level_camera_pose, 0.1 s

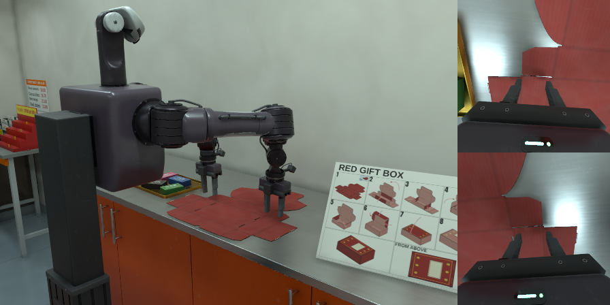R 151 581 1474, -3 100 3, 72 4 -70, 50. L -91 580 1715, 3 100 -2, 72 -3 -70, 50. Base. Camera 620, -1 24 97, 100 2 0
R538645619497600503572504430050 L477645679503600498572497430050 B500500500

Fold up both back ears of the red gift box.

R545642623494600506571509430050 L481642686506600495571492430050
